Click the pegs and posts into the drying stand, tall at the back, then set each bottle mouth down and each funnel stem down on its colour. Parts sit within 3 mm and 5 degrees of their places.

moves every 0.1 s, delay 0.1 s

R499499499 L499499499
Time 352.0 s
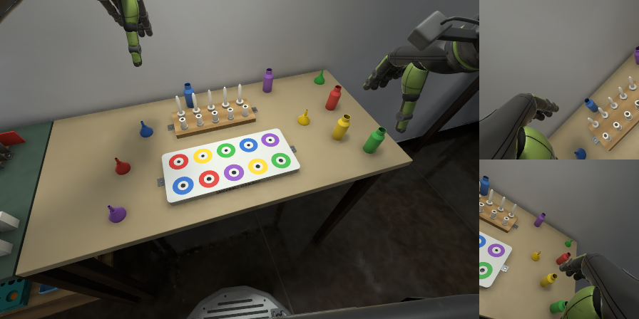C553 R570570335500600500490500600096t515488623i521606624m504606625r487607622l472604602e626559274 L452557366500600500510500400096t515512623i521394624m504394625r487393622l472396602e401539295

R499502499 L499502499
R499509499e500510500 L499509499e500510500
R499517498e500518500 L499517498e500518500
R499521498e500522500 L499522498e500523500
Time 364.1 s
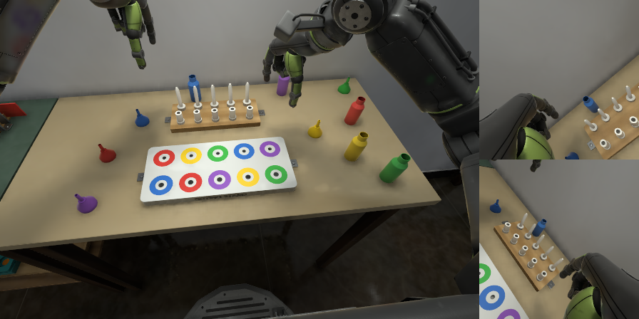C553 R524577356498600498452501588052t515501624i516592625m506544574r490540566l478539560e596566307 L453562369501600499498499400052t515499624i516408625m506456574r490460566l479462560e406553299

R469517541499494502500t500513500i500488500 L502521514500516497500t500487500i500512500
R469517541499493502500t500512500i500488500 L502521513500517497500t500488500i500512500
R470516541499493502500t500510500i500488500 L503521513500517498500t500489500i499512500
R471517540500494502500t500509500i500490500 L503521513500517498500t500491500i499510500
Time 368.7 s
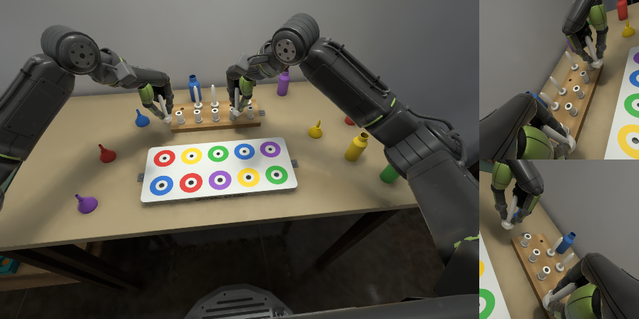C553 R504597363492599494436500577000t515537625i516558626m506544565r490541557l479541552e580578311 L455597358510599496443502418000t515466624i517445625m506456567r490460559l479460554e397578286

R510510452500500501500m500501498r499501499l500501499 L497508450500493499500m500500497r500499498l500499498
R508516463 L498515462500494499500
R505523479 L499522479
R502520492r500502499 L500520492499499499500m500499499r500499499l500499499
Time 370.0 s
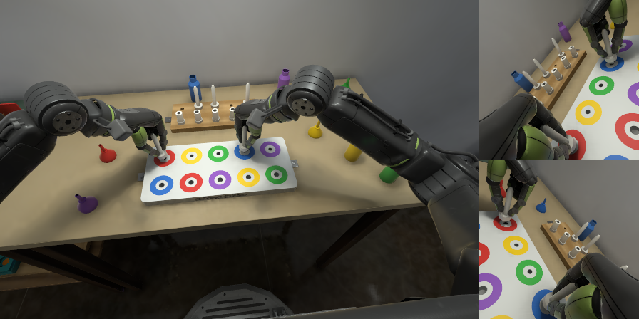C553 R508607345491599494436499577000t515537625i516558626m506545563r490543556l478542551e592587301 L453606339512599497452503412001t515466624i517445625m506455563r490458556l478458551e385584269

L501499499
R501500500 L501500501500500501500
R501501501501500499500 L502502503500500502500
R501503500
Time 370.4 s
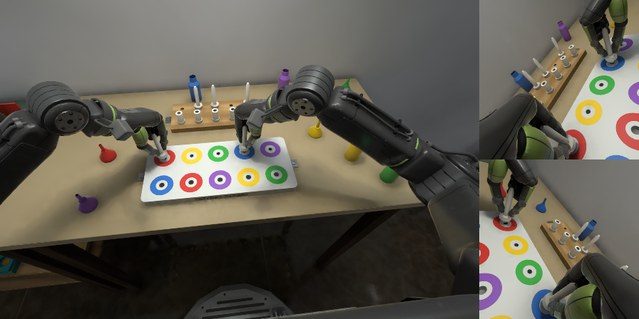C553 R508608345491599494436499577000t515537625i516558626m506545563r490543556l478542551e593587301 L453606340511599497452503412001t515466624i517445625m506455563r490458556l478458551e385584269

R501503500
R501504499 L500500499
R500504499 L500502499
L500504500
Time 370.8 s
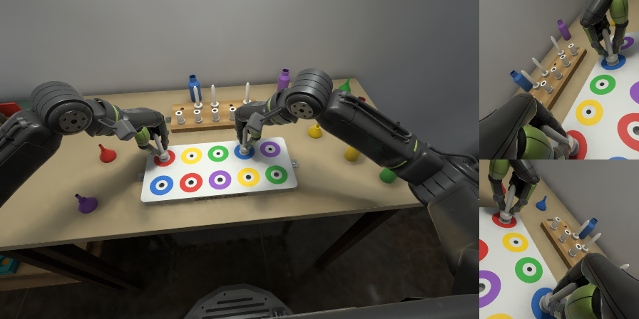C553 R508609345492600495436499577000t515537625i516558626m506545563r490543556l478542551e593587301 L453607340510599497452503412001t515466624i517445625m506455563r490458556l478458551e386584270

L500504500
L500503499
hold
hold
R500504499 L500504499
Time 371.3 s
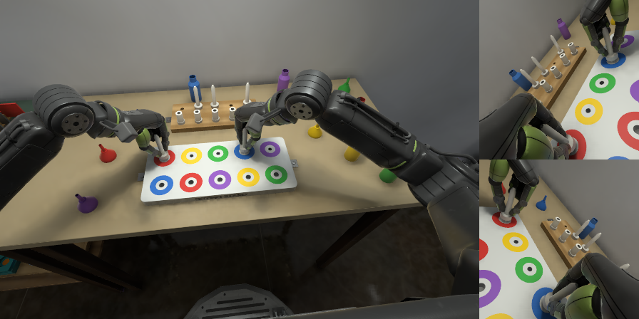C553 R508610345492600495436499577000t515537625i516558626m506545563r490543556l478542551e592588301 L453608341511599497452503412001t515466624i517445625m506455563r490458556l478458551e386585270

R500506499 L500507499
R500508499e502500499 L500508499
R500509499 L500509499
R500510499 L500511499
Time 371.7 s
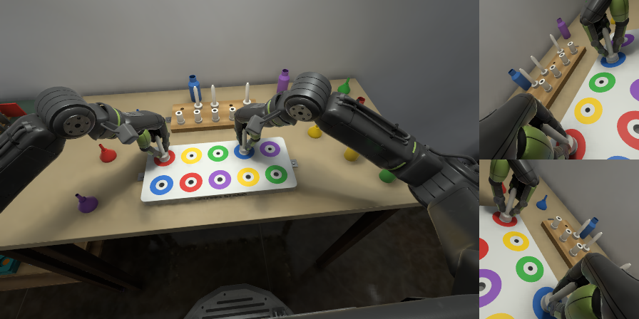C553 R508611346492600495436498577000t515537625i516558626m506545563r490543556l478542551e593588301 L453609341511599498452503412001t515466624i517445625m506455563r490458556l478458551e386586270

R500512500 L500512499
hold
Lt503492498i501506498r499499500
hold
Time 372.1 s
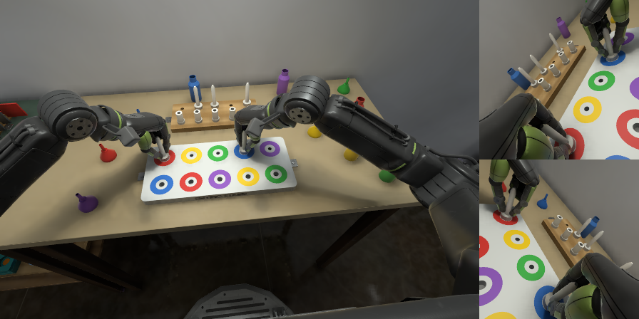C553 R508612346491600495436498577000t515537625i516558626m506545563r490543556l478542551e593588301 L453610341511599498452504412001t515466624i517445625m506455563r490458556l478458551e386586270

hold
R500503500t501505499i501495499 L500504499t501496499i500503499
R500497500t500501500i500501500 L500498499t499500500i499500500r501501500
R500486500t500498500i500502500 L500486499t500502500i500498500
R500472500t500496500i499504500 L500471500t500504500i500496500
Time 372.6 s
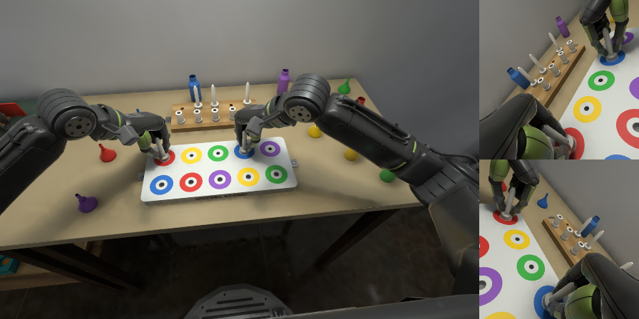C553 R508611345492600494436500577001t515536625i516559626m506545563r490543556l478542551e593588301 L453610340510599497452502412002t515467624i516444625m506455563r490458556l478458551e386586269

R501459501t500490499i499510499m500500502r500499502l500499501 L502458503t500509500i499489500m500500502r500501502l500501501
R501455507t500489499m500501504r500496504l500500503 L505454510500498500500t500509500m500503504r500503503l501503503
R502467525t500492499i500505499m500500505r500499505l500499504 L510467527500495501500t500506500m500501507r499501506l500501504e517483532
R503484542499500499500t500498500m500499508r500499503 L514484542499494501500t500501500m500500504l500501503
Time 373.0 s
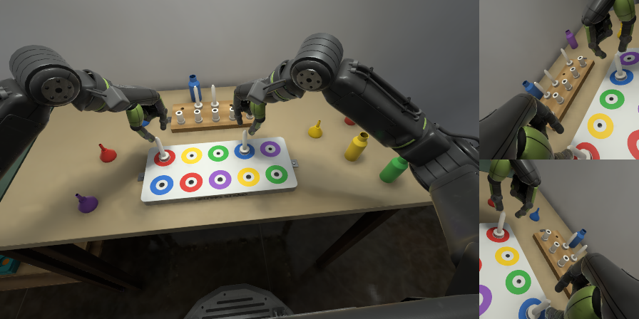C553 R508594349492600495436499577016t515526624i515568625m507545566r490541558l478541553e591581306 L455593345511599498454503411015t515476624i515434625m507457566r491460558l478460553e388580276

R503493550r500501505l501498505 L517494549499493500500t500498500m500500503r500500504l500499504
R503498551499500499500m500499504l501498503 L518498550500492500500m500500502r500500502l501501504
R502499551m500500502l501499503 L517499550500492500500r500500502l501501504
R502499550m500500502r500500502l500500502 L517499549500492500500m500500502r500500502
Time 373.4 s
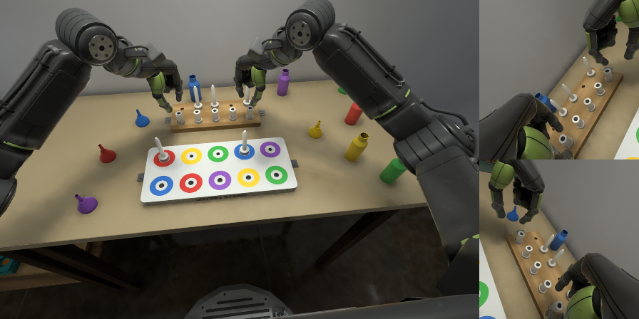C553 R510592370493599492436502576016t515525625i516568625m507544572r490541564l479539558e583575311 L462591366511599496464500407015t515475624i515432625m507457570r490460563l479461558e401575291

R503503548500500500500 L516502547500492500500m500500502r500500502
R503510544r500499501 L515508544501492500500m500500502r500500502
R502523529r500499501 L510522531m500500502
R501534514 L505535516501497500500m500500502
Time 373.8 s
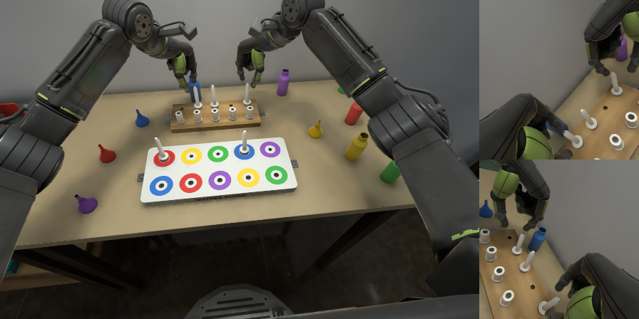C553 R511596390492599490435502576016t515526625i516568625m507544574r490541565l478539559e570569317 L469594386511599496474499403015t515474624i515432625m507457572r490460566l479461559e418570302

R501536504 L501537504
R500530500 L499532500m500499501
R500516499 L499517499
R500505499
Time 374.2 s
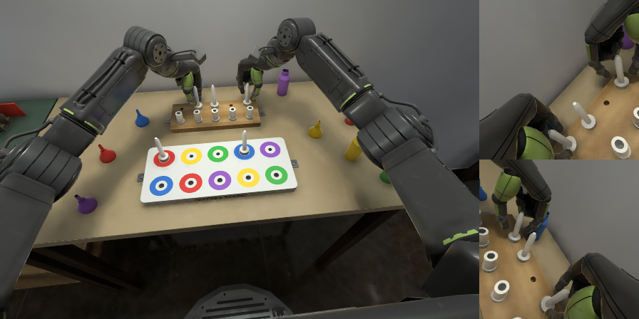C553 R511610392492599491435502576016t515526625i516568625m507544574r490540566l478539559e568574316 L469608388511599496476499403015t515474624i515432625m507457574r490460566l479461559e422576302

L500499499
hold
R500499498500500499500t500506500i500497501 L500500499t500496500i500505500
R501503498 L500503499
R500506497i500496500 L500506498500500501500t500496500i500505500
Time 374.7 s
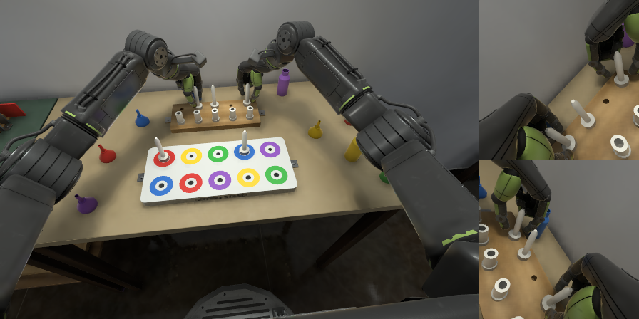C553 R511611392493599491435502576014t515526625i516568625m507544574r490540566l478539559e567575315 L469609389511599497476500403014t515474624i515433626m507457574r490460566l479461559e422577301

R501506497t500505500i500493500 L500506498t500496500i501506500
R501503498t500505500i500493500 L500503499i501505500
Rt500505500i500494500 L499501499t500497500i501506500
Rt500505500i501493500 Lt500496500i500506500
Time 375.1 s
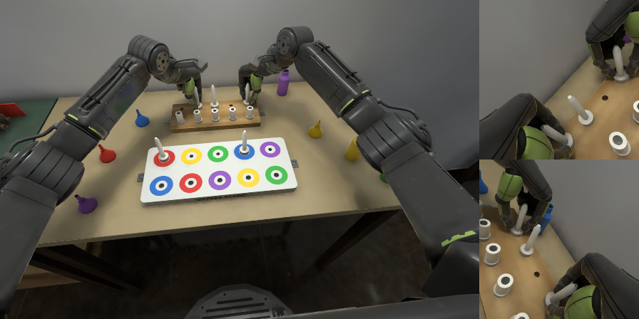C553 R512613392493599491435502576004t515533625i515561626m507544574r490540566l478539559e568576315 L469612389510599497476499403005t515469624i516440626m507456574r490460566l479461559e422578301

Rt500505500i501492500 Li500506500
Rt500502499i501494499 L500500499t500496500i500501499
Rt500506498i501493497m500500499r500500499 Lt500499499i501505498
R500499499t501511496i502489495m500500497r500500497l501500497 L500499498t500494498i501509497m500500499r500500498l500500499
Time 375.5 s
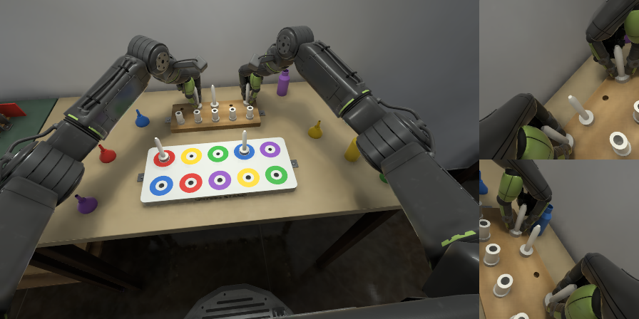C553 R512613392493599491435502576000t515535625i516558627m507544574r490540566l478539559e568576315 L469612389511599497476499403001t515466625i516443627m507456574r490460566l479461559e422578301

R500490499i502490496 L500490498t501492497i502512496m500500497r500500497l501500497
R500479498i502489497m500500497r500500497 L500479498
R501465495m500500497r500500497l501500498e504483505 L500466495501501500500m500500497r500500497e495484504
R502458490m500500497l501501498 L500460488501502500500i502510497m500500497r500500497l501500497
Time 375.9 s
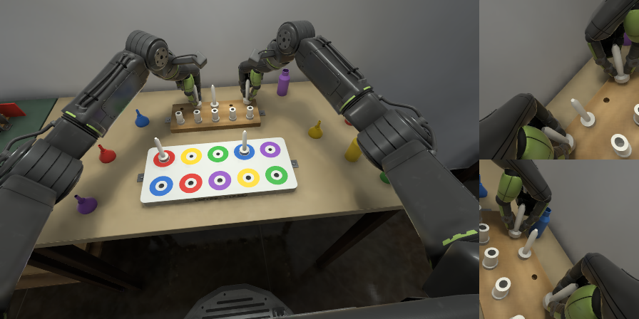C553 R512609392493599491435503576000t515537624i516558626m507544571r490540563l479539557e568574315 L469608388510599497476499403000t515466624i516444626m507456571r490460564l479461557e422576301

R507470474m500500497r500500497l500500498 L500471472500504500500m500500497
R512487458500500501500m500500497r500500497l500500498 L501488457500507499500m500500497r500500497
R516498451500500501500 L501499450501508499500m500500497r500500497l500500498
R516502449500500501500i501489496m500500497r500501497l500501498 L502502448500508499500
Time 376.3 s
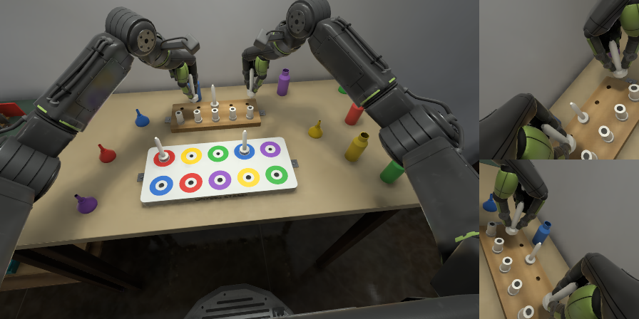C553 R515597382493599492435502576000t515536624i516557626m507544567r490540560l479540554e579573313 L469596377511599497470501405000t515466624i517445626m507456568r490460560l480461554e413575299

R515504449500500501500 L502503447500508500500m500500497r500499498l500499498
R515505449500500501500m500500497l500501498 L501504448500508500500e475509478
R515507451500500501500 L501507450500508499500
R513512456m500501498r499501499l500501499e531506474 L501511455500508499500m500499498r499499499l500499499
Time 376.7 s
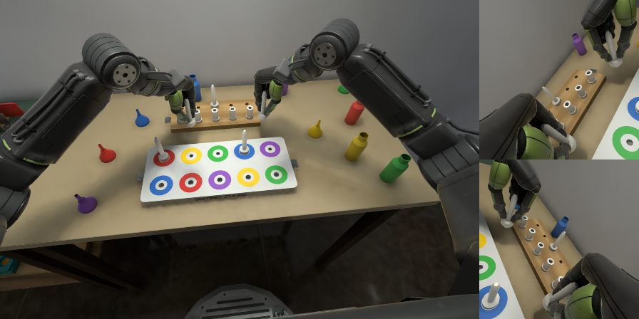C553 R521598360492599494436500577000t515536624i516557626m507544564r490541557l479541552e595580303 L470597355511599498459503409000t515466624i517445626m507456565r491460558l479460552e401581289

R509519469499499501500 L501518469
R504523485 L500523485499503500500
R501517495r500502499 L500517495r500499499l500499499
hold
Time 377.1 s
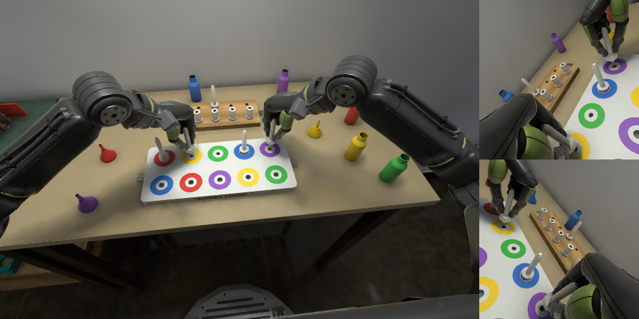C553 R525606347491599494435499576000t515536624i516557626m507545563r490542556l478542551e605583294 L470605342511599497452503412001t515466624i517445626m507455563r490459557l479459551e395586281

L500499499
Lr500498499
hold
hold
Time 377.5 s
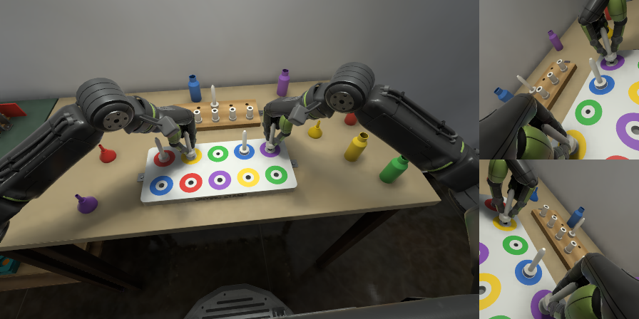C553 R525607346491599493435499576000t515536624i516557626m507545563r490543556l478542551e605584293 L470607341511599497452502413001t515466624i517445626m507455563r490458556l478458551e395586280

R501501499502500500500 L499499500501500499500
R501502499503500500500 L499500501502500498500
R500503498 L499501501
R499503499 L499503500
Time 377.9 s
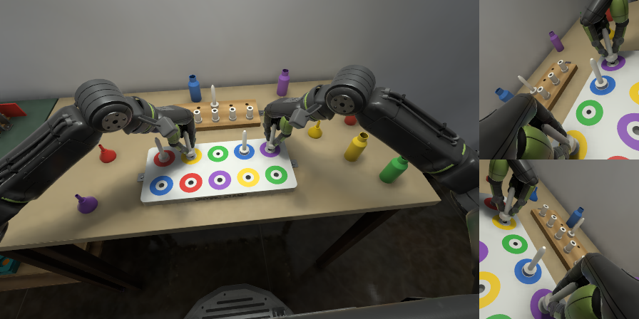C553 R525608346491600496435498576000t515536624i516557626m507545563r490543556l478542551e606584293 L470607342512599498452504413001t515466624i517445626m507455563r490457556l478458550e394587279

R500504500 L500504499
R500504499 L500504499
L500502499
hold
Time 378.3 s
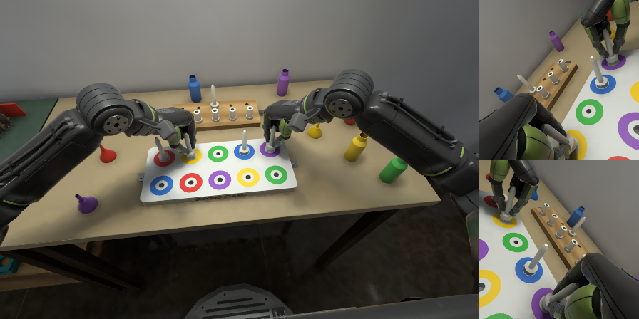C553 R525610347491600496435497576000t515536624i516557626m507545563r490543556l478542551e606585292 L470608342513599499452505413001t515466624i517445626m507455563r490457556l478458550e394588279

hold
R500504499 L500504499
R500507499 L500506499
R500508499 L499508499
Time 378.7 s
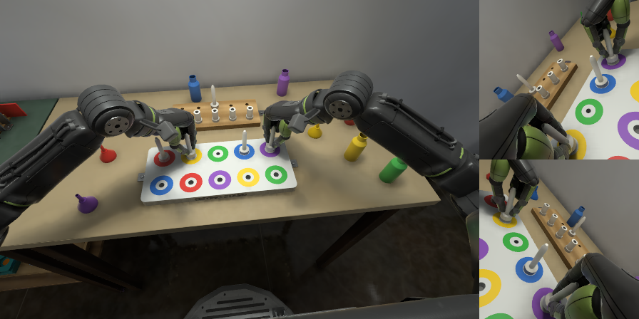C553 R525610347491600496435497576000t515537624i516557626m507545563r490543556l478542551e606585292 L470609342513599499452505413001t515466624i517445626m507455563r490457556l478458550e394588279

R500509499 L499508499500500500500
R500511499 L500510499t502492498i501509497
R500512499 L500511500
hold
